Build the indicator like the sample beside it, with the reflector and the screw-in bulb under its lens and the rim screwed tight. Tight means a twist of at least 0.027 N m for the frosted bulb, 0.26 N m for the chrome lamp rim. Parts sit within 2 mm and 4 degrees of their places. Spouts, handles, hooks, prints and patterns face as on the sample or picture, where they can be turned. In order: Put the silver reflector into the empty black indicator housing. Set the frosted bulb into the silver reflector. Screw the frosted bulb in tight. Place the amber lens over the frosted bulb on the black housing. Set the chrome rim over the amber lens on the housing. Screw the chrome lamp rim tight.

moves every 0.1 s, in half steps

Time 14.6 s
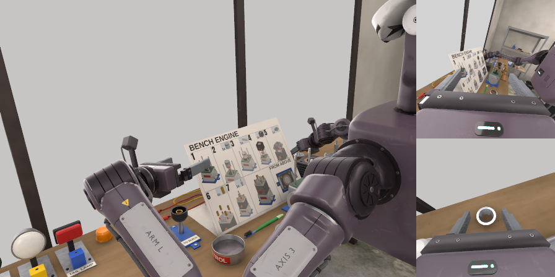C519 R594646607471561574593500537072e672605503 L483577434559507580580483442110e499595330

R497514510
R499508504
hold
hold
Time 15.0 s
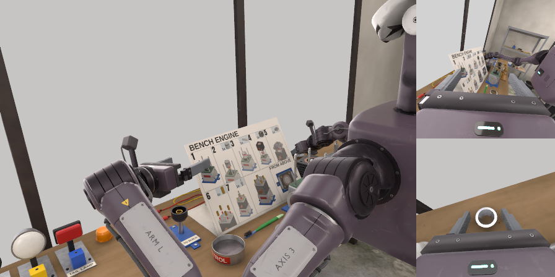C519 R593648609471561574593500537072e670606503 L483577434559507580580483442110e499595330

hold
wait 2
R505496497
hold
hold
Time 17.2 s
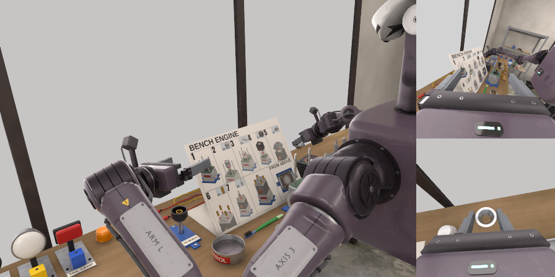C519 R590629597457560567584501554050e678600502 L483577434559507580580483442110e499595330

R480428418499472502500
R476434415499472502500
R475436413497472501500
R474436410497472501500
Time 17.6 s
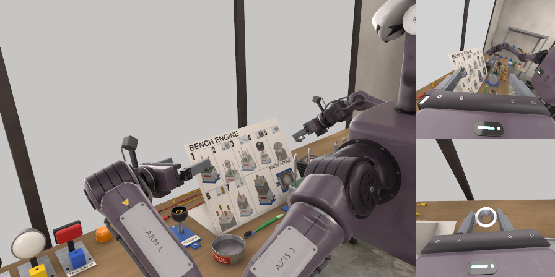C519 R585615579443560557571502570050e686592500 L483577434559507580580483442110e499595330

R472440409499472502500
R468442408499472502500
R466444410499472502500e496494505
R464446409499474502500e489500509
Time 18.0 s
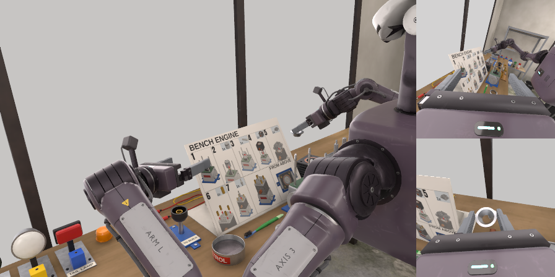C519 R578602559432559544556502583050e689587500 L483577434559507580580483442110e499595330

R458452407497474501500
R455456408497476501500
R451462409499478502500
R445468407500478500500
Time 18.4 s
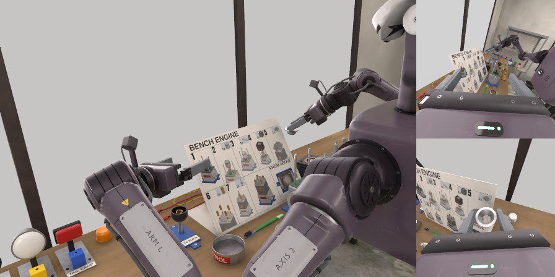C519 R567593539425559531540503591050e683588504 L483577434559507580580483442110e499595330

R440476410500480500500e447500536
R437482413499482502500e452482533
R437488415499486502500e450480533
R434494416500488500500e437484535
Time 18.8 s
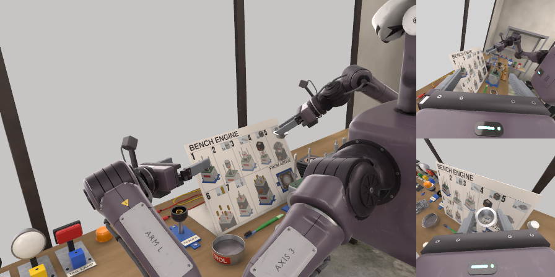C519 R552590520422559522529503596050e672585512 L483577434559507580580483442110e499595330

R432502418500490500500e427482534
R430508422500494500500e419482531
R432514424500496500500e416482526
R431516426e408484519
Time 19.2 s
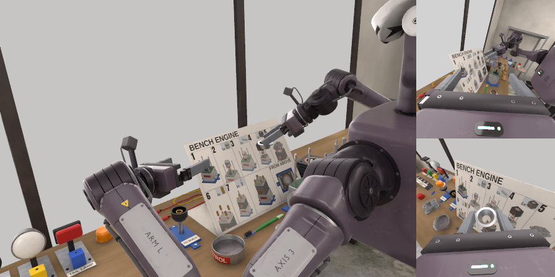C519 R536593502422559518525503597050e654581518 L482577434559507580580483442110e499595330

R430520428e404478512
R430524428e400478504
R430526430502502501500e398472497
R429526432503504499500e388478488
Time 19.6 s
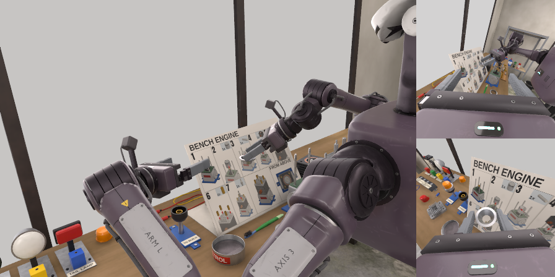C519 R522598489422559519525502597050e632576520 L482577434559507580580483442110e499595330

R431528434501506498500e387492479
R430532436500506500500e393500466
R429534438500508500500
R428534442500508500500
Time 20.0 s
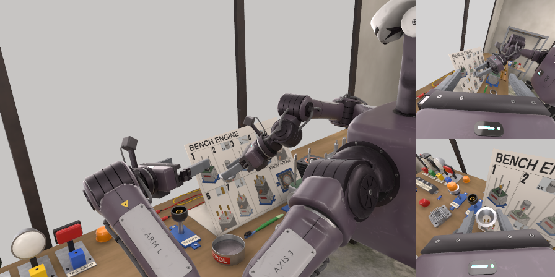C519 R503606473424560524531502595050e608575513 L482577434559507580580483442110e499596330

R425538445501508498500
R423540451501510498500
R425542466502510501500
R429542480500508500500e452524453
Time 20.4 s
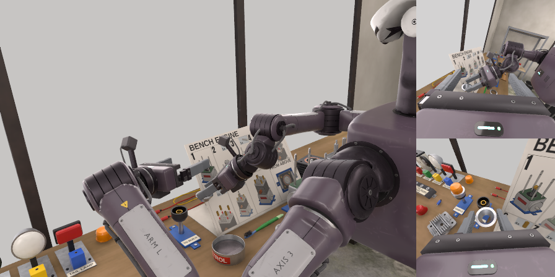C519 R486616463427561530538500593050e589576500 L482577434559507580580483442110e499596330

R447534494500504500500
R467524504
R487510507499500502500
R499500502
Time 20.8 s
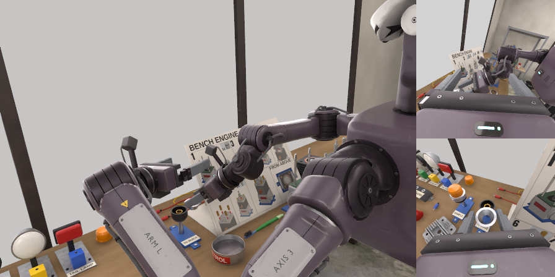C519 R479620464427561531539500592050e585578496 L482577434559507580580483442110e499595330

hold
hold
R492500506
R482500511
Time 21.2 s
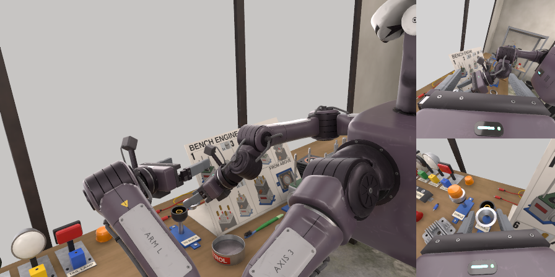C519 R477621464427561531539500592050e585578496 L482577434559507580580483442110e499595330

R467500517
R459504523
R461512523
R472520516
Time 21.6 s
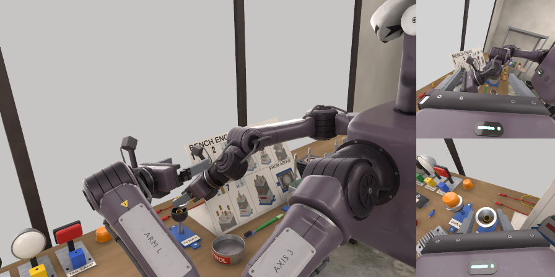C519 R468623469427561531539500592050e583577493 L482577434559507580580483442110e499595330

R489524509
R499524502
R504520499
R504514499
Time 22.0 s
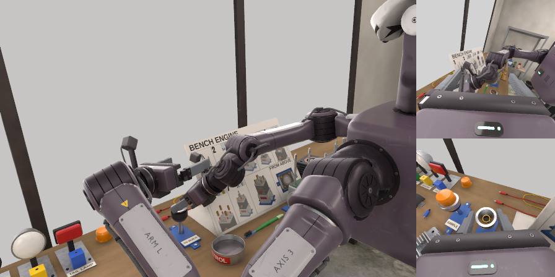C519 R467628470427561531539500592050e582578492 L482577434559507580580483442110e499595330

R503508499
hold
hold
hold
R504496499500500500514
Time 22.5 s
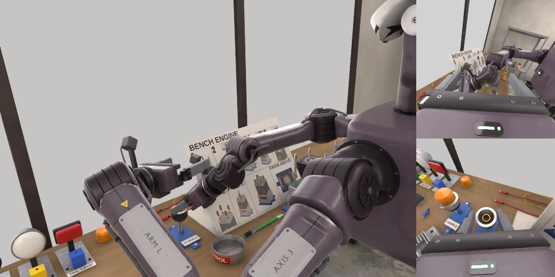C519 R467629469427561531539500592050e582578492 L482577434559507580580483442110e499595330

hold
hold
hold
hold
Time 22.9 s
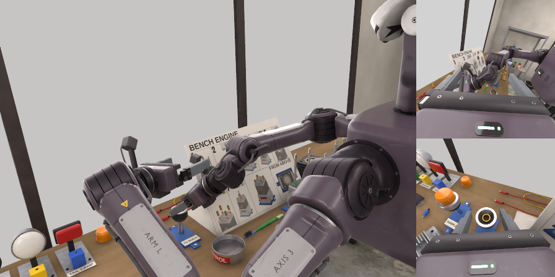C519 R467629469427561531539500592064e582578492 L482577434559507580580483442110e499595330

hold
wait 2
R504482495
R509460486501496503500
R523438474501492504500
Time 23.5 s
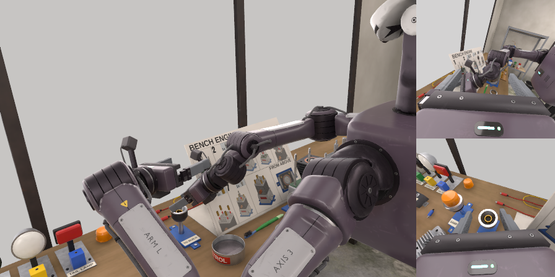C519 R468625468426560530538500593064e582577493 L482577434559507580580483442110e499595330

R541426471503490505503 L506498500
R560424489503490503500 L511504504494500498500
R574428513501490503505 L520512510487500496500
R581440536501494503500 L540528527477498493500
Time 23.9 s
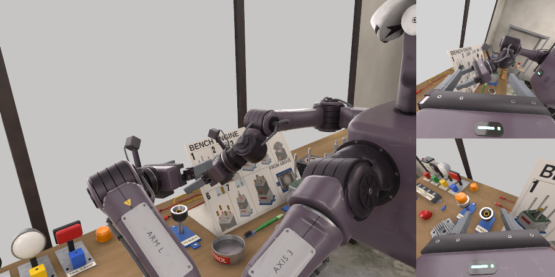C519 R479609466422558525531500595069e590573501 L484579435560510580580479443110e499595330

R582450551501496503500 L561544540469498492500
R581460561 L574552546465496491500
R582466568500498500500 L579556548465494491494
R578472571 L579558544465494491500
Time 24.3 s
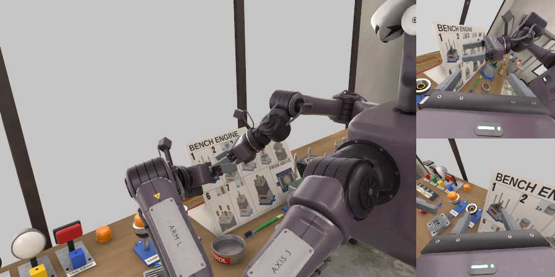C519 R499599481421556524528499596069e607571513 L501592446558527576579458455110e499598331

R578474573498500499500 L577558541465494491482
R574478571 L572556537464492493500
R568482565498502499500 L568552532464490495470
R551486550 L564548524463490497500
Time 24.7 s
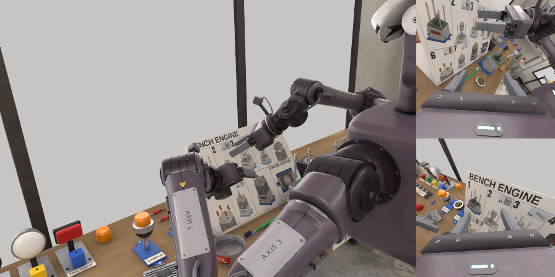C519 R514595496421557523529501596069e627571520 L516604455556545570578443474080e495594334

R536490532501502498500 L558546516465490497484e463446526
R518496516501502498500 L548542509465488499500e470490541
L541538502464488501488e475528561
L539534497465488504500
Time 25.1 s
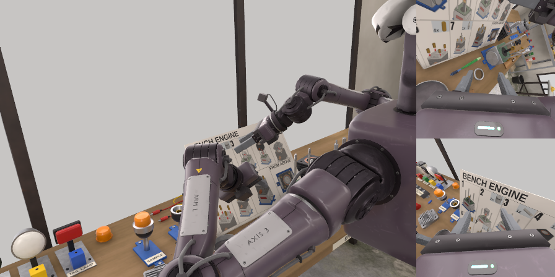C519 R517594499422558524529500596069e633571520 L527613457550562560579439497057e489591342

L536532492465488506491e475516566
L531530487465488506500e475498561
L528528484466488508500e475488559
L524526478467486511500e477484560
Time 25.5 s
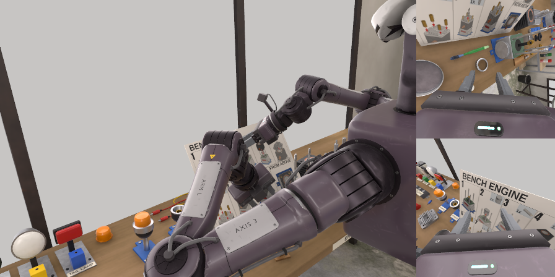C519 R517594499422558524530500596069e633571520 L533620454542579546581445520047e483591355

R503498499 L520524477467486511500e478480564
L519524474467486513500e478468564
L517524472468486515500e478442558
L515524471470486516500e481422555
